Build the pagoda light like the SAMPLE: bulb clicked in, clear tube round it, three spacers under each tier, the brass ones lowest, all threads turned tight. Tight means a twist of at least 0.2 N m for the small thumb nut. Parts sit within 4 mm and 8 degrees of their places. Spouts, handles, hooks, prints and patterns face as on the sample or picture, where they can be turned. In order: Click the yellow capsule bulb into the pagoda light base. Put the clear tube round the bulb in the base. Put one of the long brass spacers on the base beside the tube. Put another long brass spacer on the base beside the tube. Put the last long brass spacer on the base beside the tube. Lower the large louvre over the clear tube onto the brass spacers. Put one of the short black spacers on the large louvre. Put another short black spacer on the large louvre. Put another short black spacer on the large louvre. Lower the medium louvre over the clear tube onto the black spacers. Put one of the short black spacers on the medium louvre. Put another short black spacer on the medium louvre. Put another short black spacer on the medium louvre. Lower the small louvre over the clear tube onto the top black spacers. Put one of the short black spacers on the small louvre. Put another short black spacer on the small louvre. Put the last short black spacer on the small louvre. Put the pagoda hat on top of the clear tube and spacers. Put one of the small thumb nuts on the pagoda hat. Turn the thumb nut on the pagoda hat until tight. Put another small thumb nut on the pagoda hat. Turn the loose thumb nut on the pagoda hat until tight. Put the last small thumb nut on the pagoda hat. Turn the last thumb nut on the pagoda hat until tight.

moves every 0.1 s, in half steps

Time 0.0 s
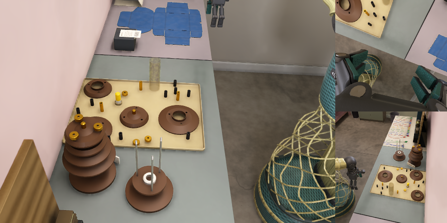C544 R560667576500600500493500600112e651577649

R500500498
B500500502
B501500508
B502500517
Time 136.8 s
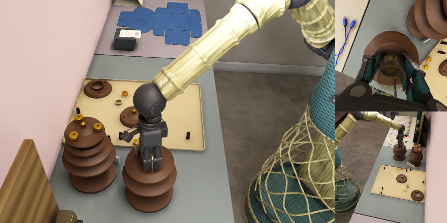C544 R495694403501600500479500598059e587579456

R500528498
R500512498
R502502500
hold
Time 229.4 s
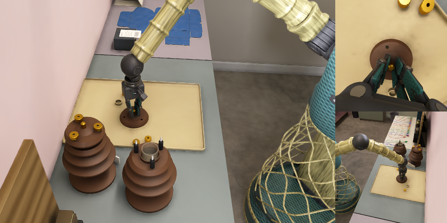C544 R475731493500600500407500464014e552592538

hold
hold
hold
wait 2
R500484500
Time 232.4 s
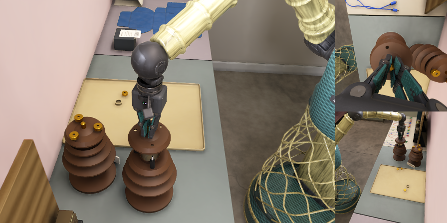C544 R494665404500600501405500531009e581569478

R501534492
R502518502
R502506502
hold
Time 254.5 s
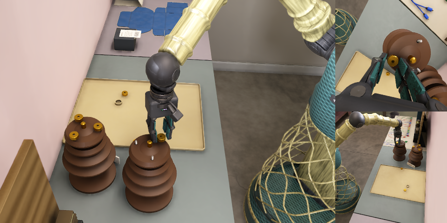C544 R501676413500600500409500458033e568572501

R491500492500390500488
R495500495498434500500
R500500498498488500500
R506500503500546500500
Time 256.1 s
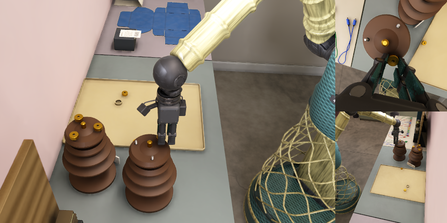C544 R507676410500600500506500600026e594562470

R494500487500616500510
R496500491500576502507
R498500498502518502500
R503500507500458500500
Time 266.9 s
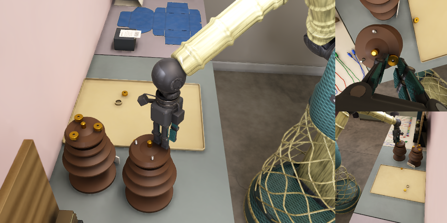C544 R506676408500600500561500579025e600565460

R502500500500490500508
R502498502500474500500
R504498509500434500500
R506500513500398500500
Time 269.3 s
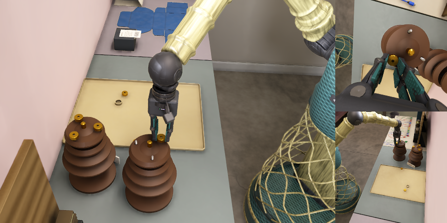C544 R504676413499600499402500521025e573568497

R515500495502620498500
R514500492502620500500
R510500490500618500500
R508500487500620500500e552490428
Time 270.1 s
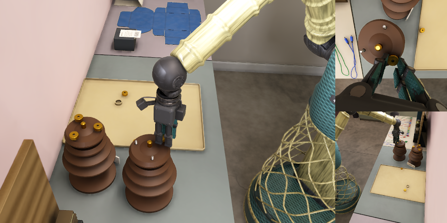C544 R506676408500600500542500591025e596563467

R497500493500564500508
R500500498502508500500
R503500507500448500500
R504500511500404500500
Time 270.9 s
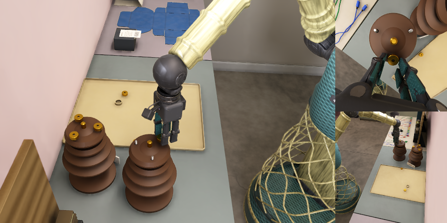C544 R506676412500600500448499585033e587562480

R490500510500382500500
R488500508500382500500e440524572
R489500506500382498500
R487500504500382498500
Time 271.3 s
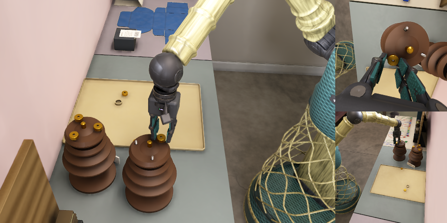C544 R503676413500600501401500512033e575567495

R486500499500382500500
R487500495498382500500
R489500492498384500500
R489500492500390500486
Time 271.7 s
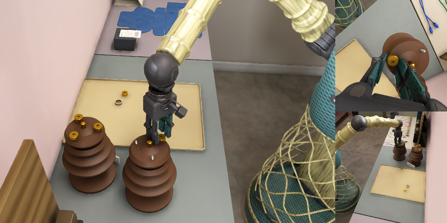C544 R500676412500600500427500431033e565575505

R495500495500434500500
R503500496500490500500
R507500503500546500500e512486492
R511500506500588500500e528470481
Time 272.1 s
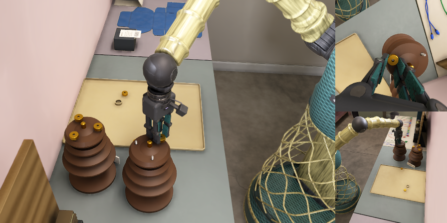C544 R500676413500600500424500435026e563577506

R515500507500612500492e540460469
R516500503500618500500
R516500501502620500500
R517500497502620500500
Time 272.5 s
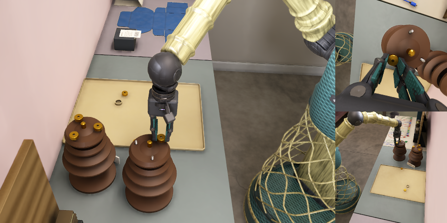C544 R503676413500600500402500517025e572568498

R515500495500620500500
R514500492500618500504
R512500490500618500500
R508500487502618498500e550490428
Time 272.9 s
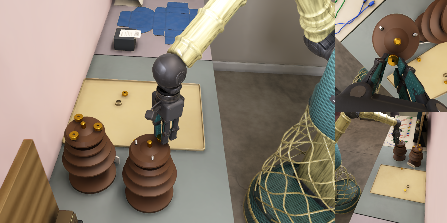C544 R506676411499600499452500588025e585562484

R505500485502618498500e548496428
R503500486500618500500
R499500486500618502500
R496500487500616500500
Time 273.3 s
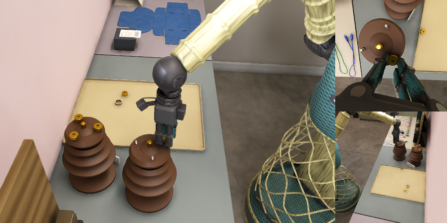C544 R506676408500600500538500592025e595562468

R496500491500582500500
R499500496502534500500
hold
R500500500500500500500
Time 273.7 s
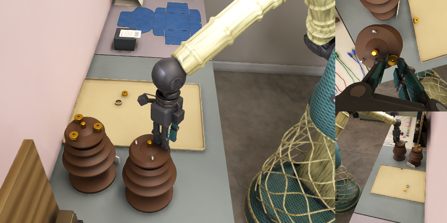C544 R506676408500600500561500579025e599564461

R500500500500500500510
R500500500500494500508
R502500502500484500500
R503500507500450500500
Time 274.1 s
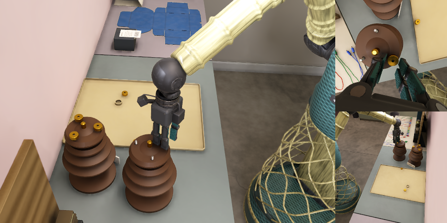C544 R506676408500600500552500585033e599564462

R506500511500410500500
R503498515500388500500
R501498514500382500500
R498498512500382500500
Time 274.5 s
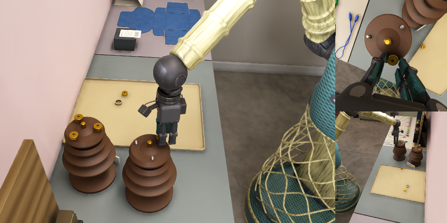C544 R506676411499600500472500596033e590562475

R496500511500382500500
R492500511500382498500e440518578
R488500510500382498500
R486500508500382500500
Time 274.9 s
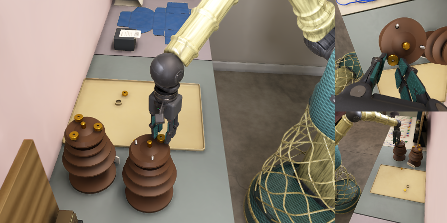C544 R505676413500600500413500548033e578565491

R487500504500382500500
R488498500500382500500
R487500495500382500500
R489502494500384500500
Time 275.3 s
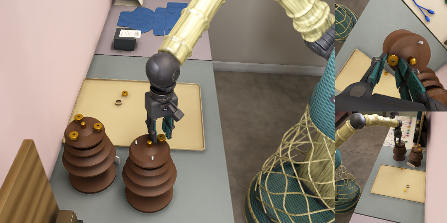C544 R501676413499600500412500452033e568573502

R492500490500386500486
R493498493500422500500e469534525
R498500498500478498500e488514512
R504502503498536500500
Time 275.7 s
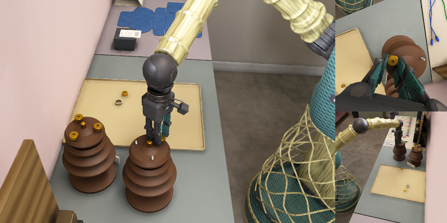C544 R500676412500600500437500422025e561579507

R509502506500582500500
R513502507500608500493
R515500505502618500504
R516500503502620500500
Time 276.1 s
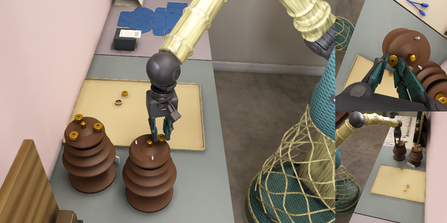C544 R503676413500600499400499491025e569571501

R516500499502620500500e550466448
R515502497500618500500e549472444
R513500494500618498500e553474437
R512500490502618498500e554478429
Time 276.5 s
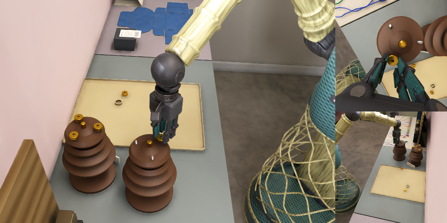C544 R505676412500600499430500572025e580564489

R510502488502618500500
R507502487500618500500
R505502487500618500500
R501502486500618500500
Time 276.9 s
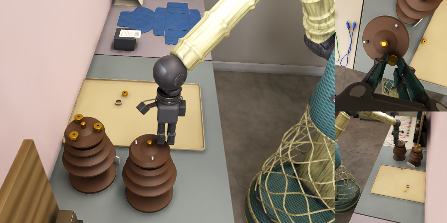C544 R506676409500600499512501599025e592562473

R499502486502620500500
R496502489502590500510
R499500494500540500508
R500500500500506500500
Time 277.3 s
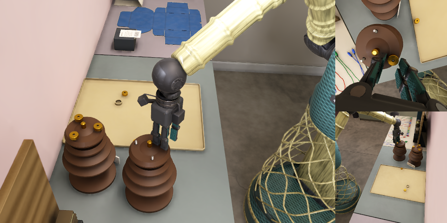C544 R506676408500600500559500581033e599564461

R502500502500494500500
R502500500500492500500
R502498498500492500500
R502498502500468500500
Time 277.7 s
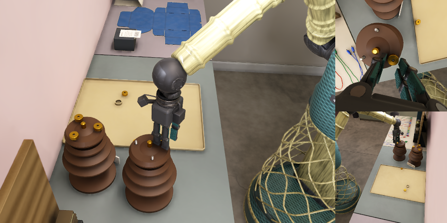C544 R506676408500600500553500585033e599564462

R504500511500424500500
R503500515500392500500
R501498516500382500500
R497498514500382500500e444502581
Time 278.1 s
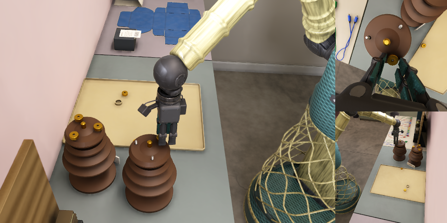C544 R506676411499600500476500597033e591562475

R496500511500384500500
R492500513500382498500
R490498510500382498500
R489500506500382500500
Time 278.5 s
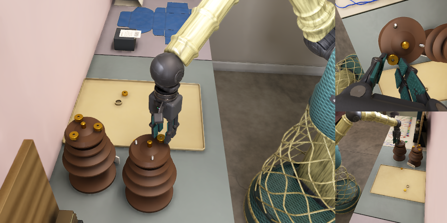C544 R505676413500600500409500542033e579565491

R487500502500382500500
R486500499500382500500
R486500497500382500500
R489500496500384500500
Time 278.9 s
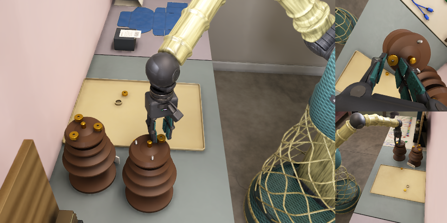C544 R502676413500600500406500467033e568572502

R489500492500384500500e454546538
R494500491500412500486
R498500498500466500500
R504500501498524500500
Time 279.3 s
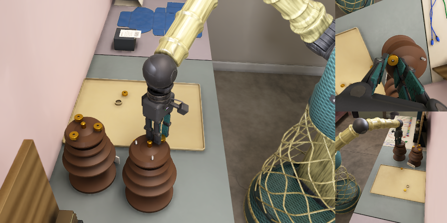C544 R500676412499600500439500421026e561579507

R509498506500574500500
R511498506500592500500
R509498504500574500492
R500500500500496500500
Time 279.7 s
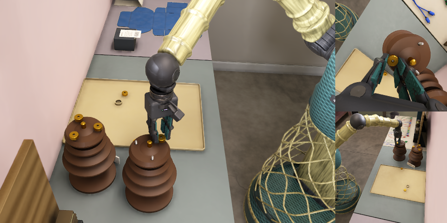C544 R502676413499600500408499460026e567573503

hold
hold
hold
hold
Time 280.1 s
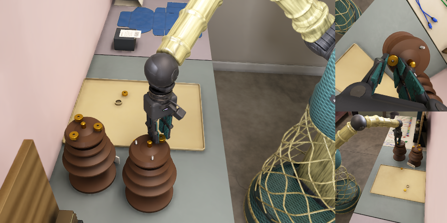C544 R501676413500600500414500448025e565575504

R504498501500526500490
R506498503500546500500
R506496501502534500500
R502496500502514500500
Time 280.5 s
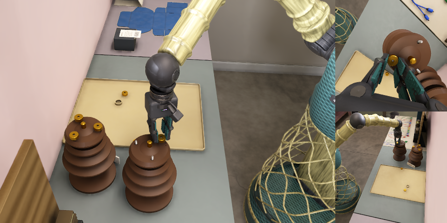C544 R502676413500600500406500467025e568572502

hold
hold
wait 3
R502498500500504502510
R502498500500504502506
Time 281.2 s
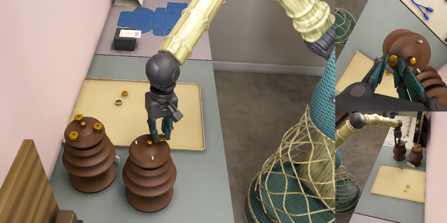C544 R502676413499600500405499467025e568572502

hold
hold
R500500500
hold
hold
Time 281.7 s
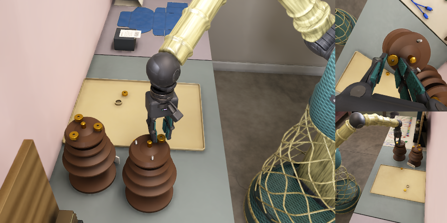C544 R502676413499600500405499469031e569572502

R502484500
R500468500
R499448508
R496442520500498498500
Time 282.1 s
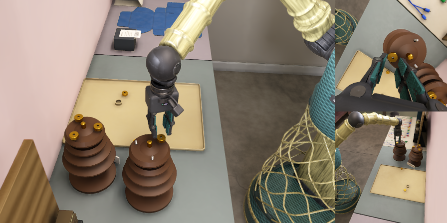C544 R502670414499600500405499469031e570569503

R484458550500494500500e499490551
R474486583500490500500e490496573
R469508600500488500500
R469516600500486500500
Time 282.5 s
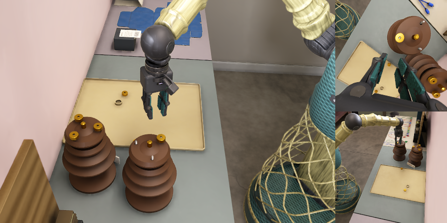C544 R497665430499600500407499463031e569568517

R470520596500484498500
R469524598500482498509
R469528598500482500500
R471532598502482500500e488522575
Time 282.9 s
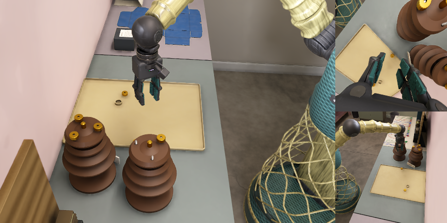C544 R490671451500600499413499451040e566571534

R472532594502482500500
R472534592500480500500
R472536594500480500500
R472540594500480500500
